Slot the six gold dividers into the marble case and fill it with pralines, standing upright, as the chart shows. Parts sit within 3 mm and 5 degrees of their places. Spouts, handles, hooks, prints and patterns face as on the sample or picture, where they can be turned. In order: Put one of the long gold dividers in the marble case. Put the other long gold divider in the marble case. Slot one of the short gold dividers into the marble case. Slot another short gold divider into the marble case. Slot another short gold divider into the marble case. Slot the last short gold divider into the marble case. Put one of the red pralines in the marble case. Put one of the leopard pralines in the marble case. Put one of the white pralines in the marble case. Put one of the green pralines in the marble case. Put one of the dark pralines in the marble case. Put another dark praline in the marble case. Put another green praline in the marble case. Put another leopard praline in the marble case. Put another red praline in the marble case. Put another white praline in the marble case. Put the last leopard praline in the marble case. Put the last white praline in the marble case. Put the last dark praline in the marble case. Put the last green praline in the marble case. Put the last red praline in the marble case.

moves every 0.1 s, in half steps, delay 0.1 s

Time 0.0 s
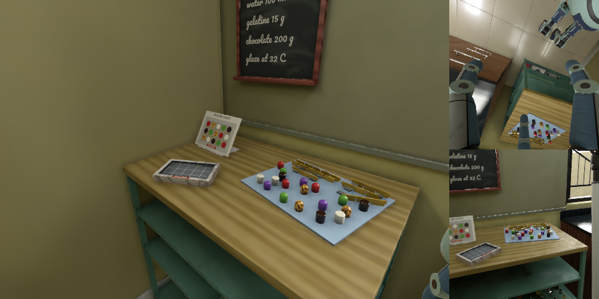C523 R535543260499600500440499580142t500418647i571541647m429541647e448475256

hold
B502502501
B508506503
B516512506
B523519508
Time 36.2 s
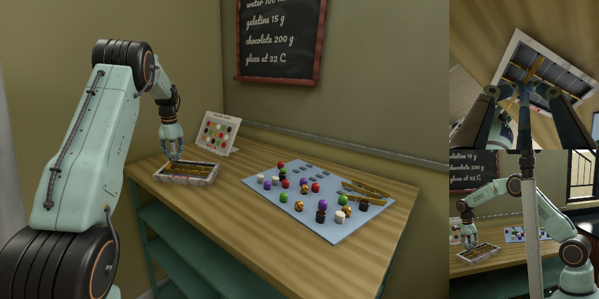C523 R449594459499600500596501474000t500490647i506504646m494504646e451501377

hold
hold
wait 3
R500506500
R500512500500498497500
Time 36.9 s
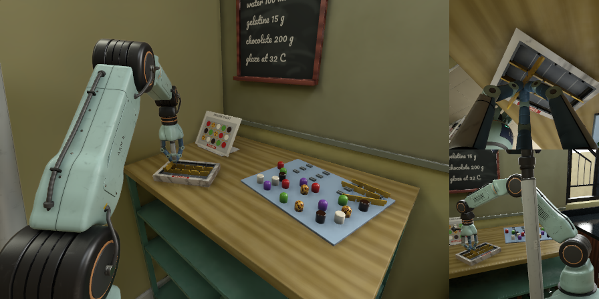C523 R449594459499600500596501474000t500490647i506504646m494504646e451501377

R500514500
R500512500
R500510500
R500510500
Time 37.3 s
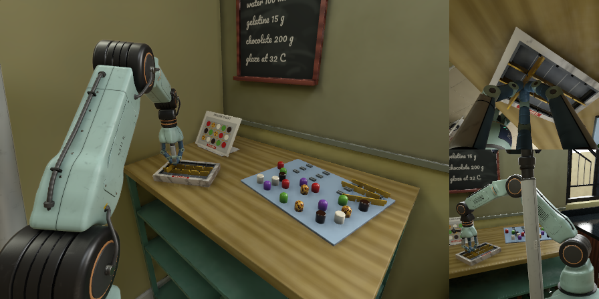C523 R449597459500600500597500475000t500490647i506504646m494504646e451502378

hold
hold
hold
hold
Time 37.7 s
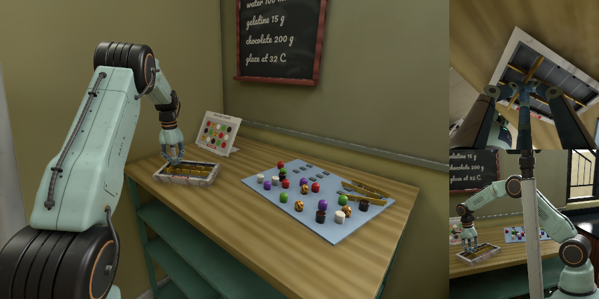C523 R448598459500600500597500475000t500490647i506504646m495504646e451502378

hold
hold
hold
hold
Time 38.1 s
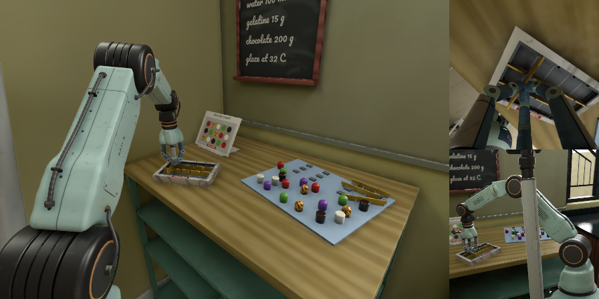C523 R448598459500600500597500475000t500490647i506504646m495504646e451502378

hold
hold
hold
Rt500507496i492495495m508495495
Rt500501499i499499499m501499499
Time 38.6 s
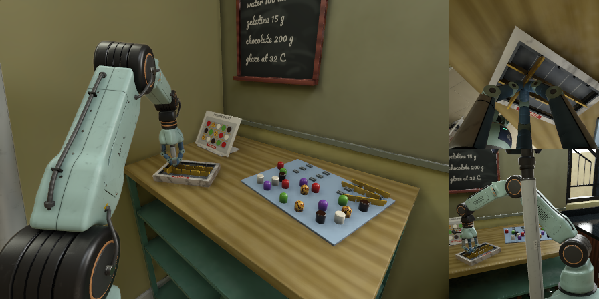C523 R448598459500600500597500475000t500490647i506504646m494504646e451502378

Rt500498500i501501500m499501500
Rt500497500i503502500m497502500
Rt500493500i506503500m493504500
Ri506503500m493503500
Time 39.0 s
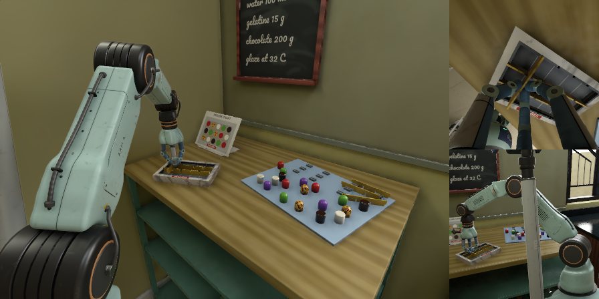C523 R449598459500600500597500475005t500487647i508506646m493505646e451502378

Rt500497499i505502500
Rt500500499
R500496500t500501500
R498486501m499500500
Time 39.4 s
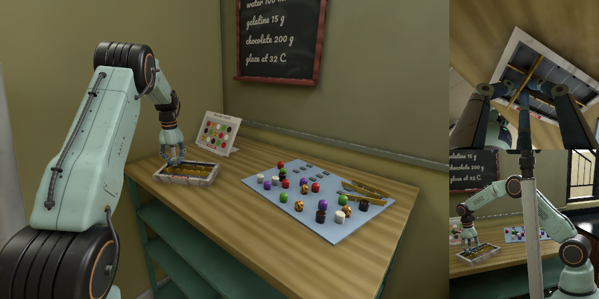C523 R448598459500600500597500475017t500483646i514508646m486508646e451502378

R494480502500502500500
R490482502
R488490504500502500500
R491498504
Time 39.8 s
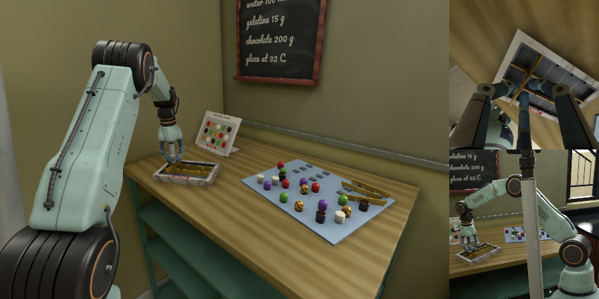C523 R447595460500600500596500474017t500483647i514508646m486508646e450501378

R494506502
R497514500
R500518500
R501516502
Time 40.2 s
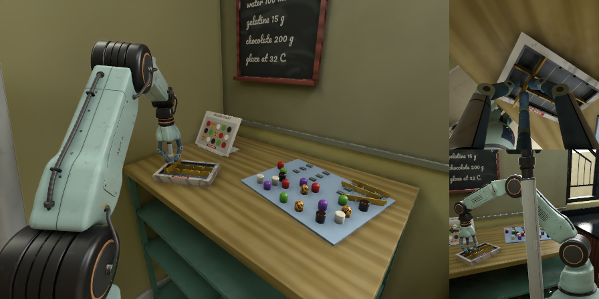C523 R446596460500600500596500473017t500483647i514508646m485508646e450502378

R502514499i501500501
R502512499
R500510500
hold
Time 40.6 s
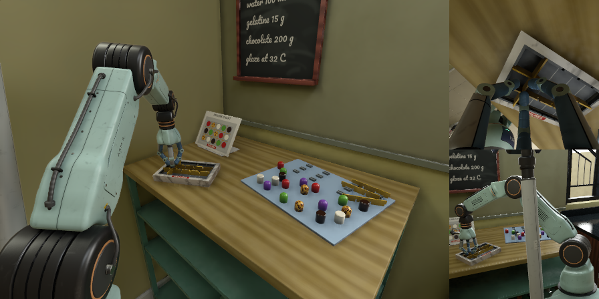C523 R446599460500600500596500473017t500483647i514508646m486508646e450503379

hold
hold
R500490500i501501501
R504472499m499501501
R524450493502496499500i501500500m500501501
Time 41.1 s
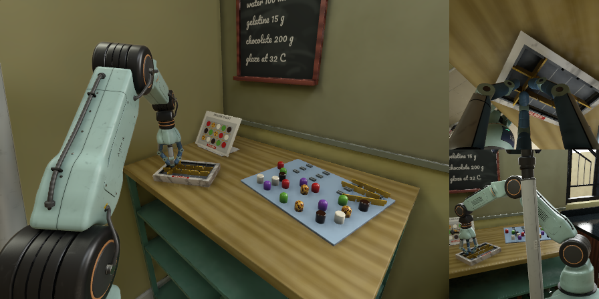C523 R446596460500600500596500473018t500483647i515509647m485508646e450502378

R547440484502492499500
R573450475502488496500
R594464470502484496500
R603480469503484493500
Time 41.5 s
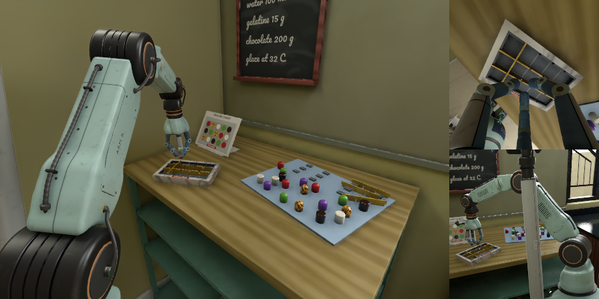C523 R459586456502600502598498480018t500483647i515508647m485509647e454497373

R602488467503484493500
R602494467503484493500
R605498468503484493500
R606500467503482493500i499500500
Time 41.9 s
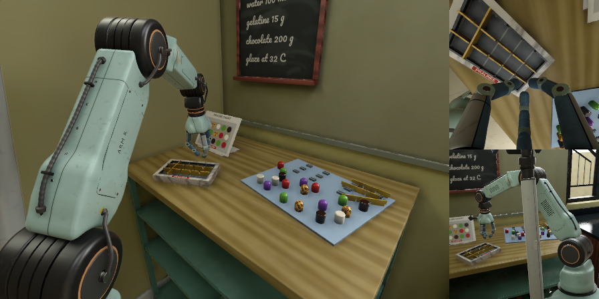C523 R484584449506600505600494494018t500483647i515508647m485509647e463493365

R605500468501482494500
R602500467500484493500
R605500468501484492500
R605500468501484492500
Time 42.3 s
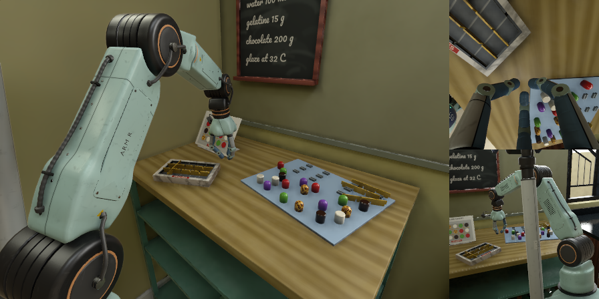C523 R507584442510599508599490507018t500483647i514508647m485509647e470492361

R602500467501484492500
R605500468501484492500
R603500469501484492500
R605500468501484492500m500499499
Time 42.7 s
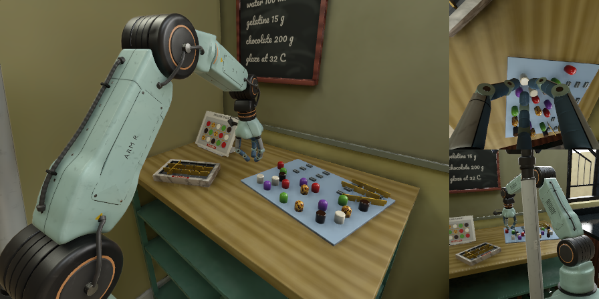C523 R530584435514599511597485519018t500483647i514508647m485509647e477494359

R602500467501484492500
R602500467500484493500
R605500468500484493500
R605500468501484492500
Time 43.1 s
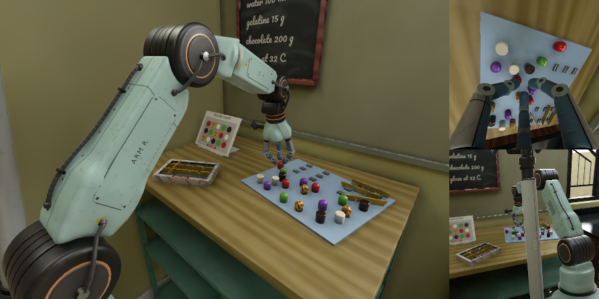C523 R551584430516598513594480529017t500483647i514508647m485508646e484497358

R602500467501484492500
R603500466500484490500
R603500469500484490500
R605502468499484491500
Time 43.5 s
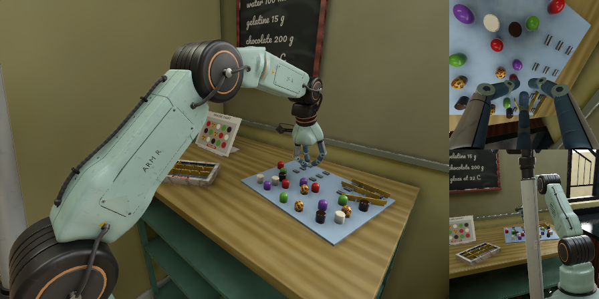C523 R573584423520597516588475540017t500483647i514508647m485508646e494504357

R605504468499484491500
R605510468500484490500
R600516469500484490500
R592528472500486493500
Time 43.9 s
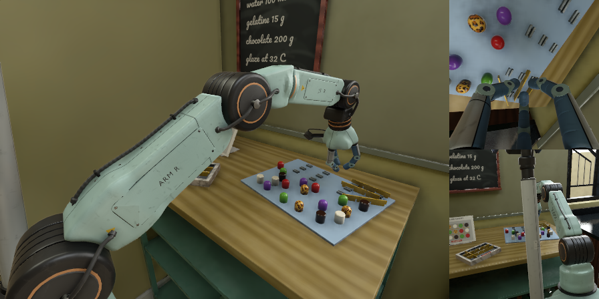C523 R596586416524595518581470551017t500483647i514508647m485508646e507517356

R580538478500488493500
R550542487
R523538494500498497500
R507522500500498497500
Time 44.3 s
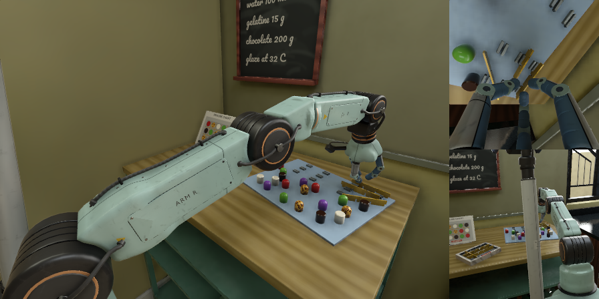C523 R611595412526594520576467557017t500483647i514508647m485508646e519538355

R501512502
hold
hold
hold
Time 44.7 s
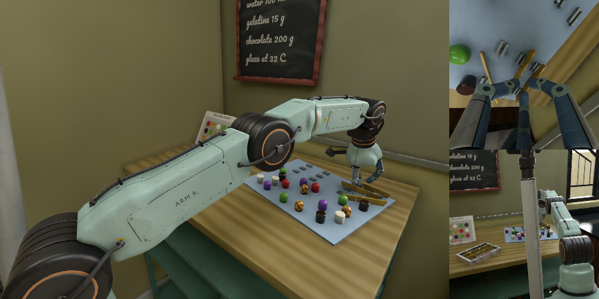C523 R611596412527594520575466557017t500483647i514508647m485508646e519537355

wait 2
R501512502500502500500
R501524502
R500532503
R501528502
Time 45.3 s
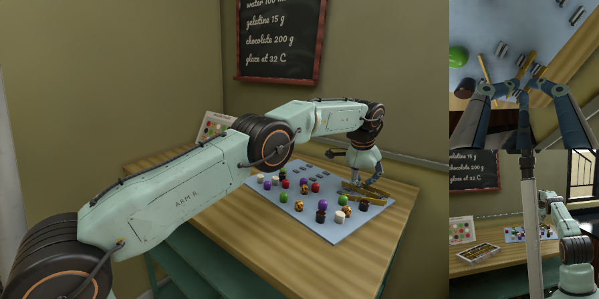C523 R611600412527594520575467556017t500483647i514508647m485508646e519538356

R500520500
R500512500
hold
hold
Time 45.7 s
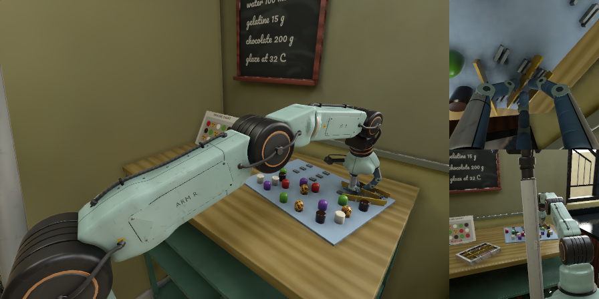C523 R611603412527594520575466556017t500483647i514508647m485508646e519538356

hold
Rt500505500i495497500m504498500
hold
Rt500505500i495497500
Rt500505500i495497500m504498500
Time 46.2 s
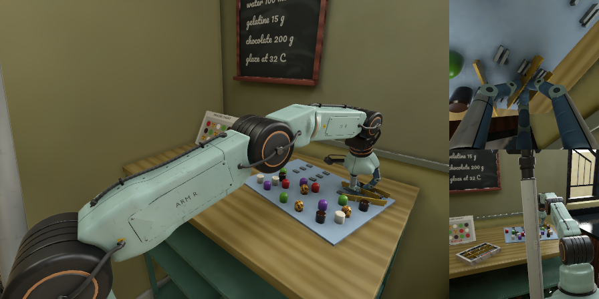C523 R611603412527594520575466556010t500487647i511506647m488507646e519538356

Rt500505500i495497500m504498500
Rt500500499i499499499
Rt500499499m505497500
Rm505496500
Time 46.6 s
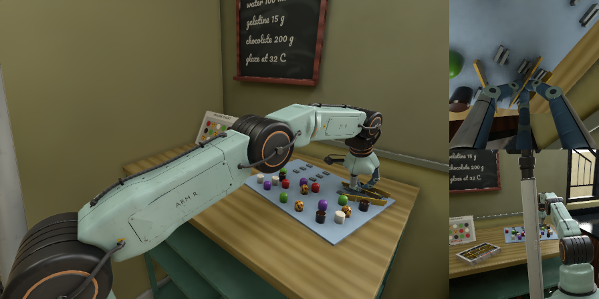C523 R611603412527594520575466556005t500488647i508505647m491506647e519538356

Rm505497500
Rt500505498i494497497m505497496
Rt500510496i489494494m509494493
Rt500512494i485492491m512492490
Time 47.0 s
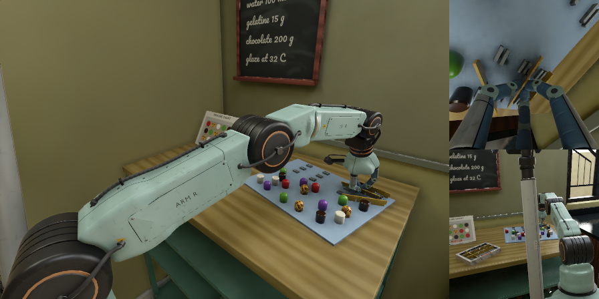C523 R611603412527594520575466556002t500488647i508504646m494504647e519538356

R500494500i487492492
R500482500i487492492
R500466500t500511495
R499448498
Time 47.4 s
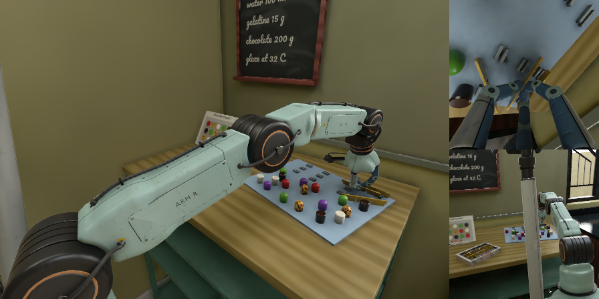C523 R611601412527594520575466556000t500490646i506504646m495504646e519538356

R482438503500504503500
R455434512501508504500
R428442524500510507500
R408456528500514507500
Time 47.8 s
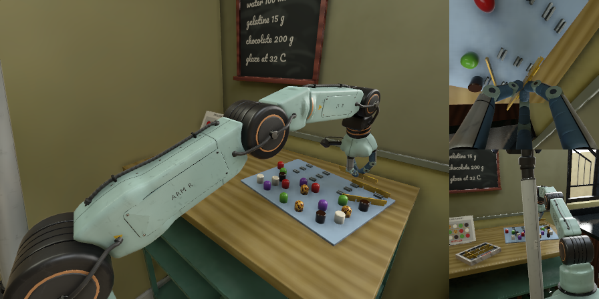C523 R605587414526595519578468553000t500490647i506504646m494504646e516531356

R400478531501516509500
R397488531501516509500
R398494533500518510500
R398498533500518510500
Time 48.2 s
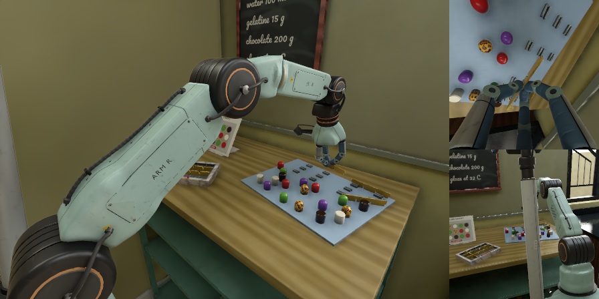C523 R583583421523596517586472543000t500490647i506504646m494504646e502511356

R398500533500516510500
R397500531499516508500
R397500531499518508500
R395500532500518510500
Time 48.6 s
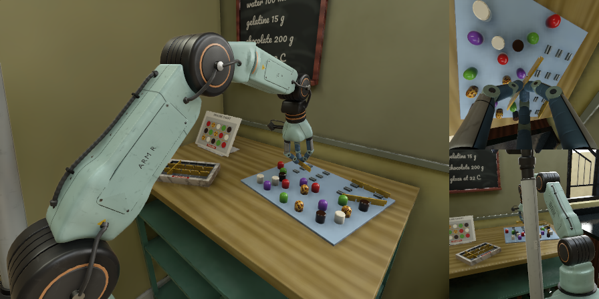C523 R560583427519597514592478531000t500490647i506504646m494504646e491501357

R398500533500516510500
R400500531499516508500
R398500533499518508500
R397500534499518508500
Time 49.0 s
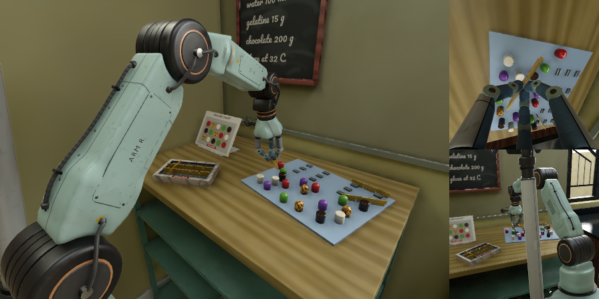C523 R538582434515598511597483519000t500490647i506504646m494504646e481496358

R395500532499518508500
R397500531499518508500
R398500533499518508500
R400500531499516508500
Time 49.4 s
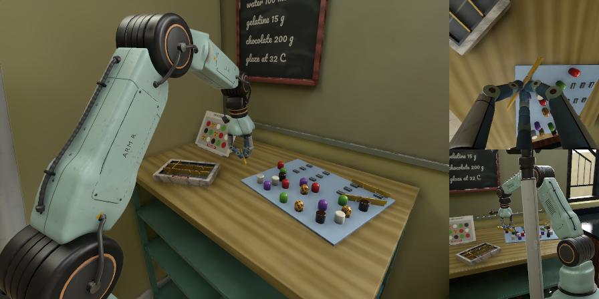C523 R514582440511599508599489506000t500490647i506504646m494504646e473493360

R398500533499516508500
R398500533499518508500
R397502534496518508500
R400504531497518507500
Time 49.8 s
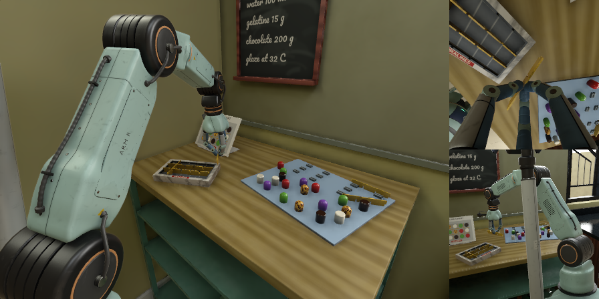C523 R489582448506600504599494491000t500490647i506504646m494504646e464493365

R400508531497518507500
R400510531497516507500
R406522530497516507500
R416534527497514507500
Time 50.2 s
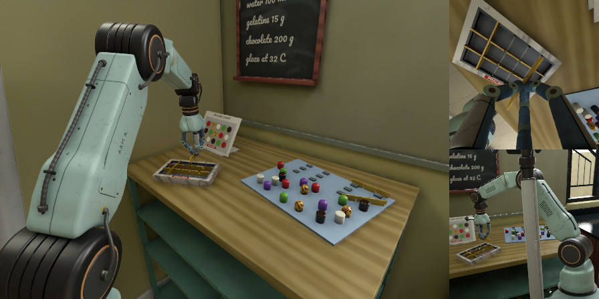C523 R467585454502600501598498478000t500490647i506504646m494504646e458496370

R438542519499510506500
R470540509500506503500
R490532502
R498518501
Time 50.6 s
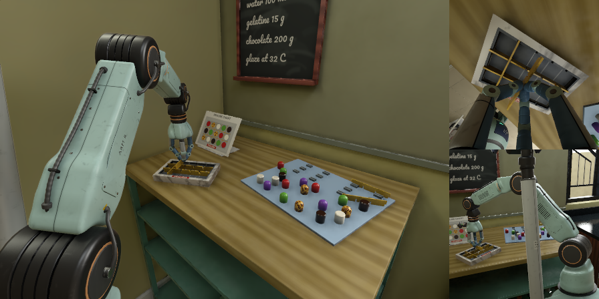C523 R458593457500600500596500473000t500490647i506504646m494504646e455499375

R500508500
hold
hold
hold
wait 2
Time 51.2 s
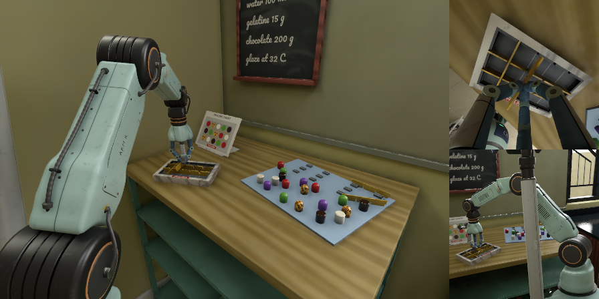C523 R458594457500600500596500473000t500490647i506504646m494504646e455500375

R501506502502500503500
R501510502503498505500
R500512500502498506500
R500514500
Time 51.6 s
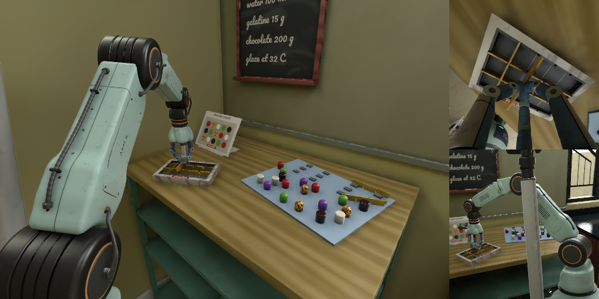C523 R458596457498600502596503474000t500490647i506504646m494504646e456500375

R500514500
R500512500
hold
hold
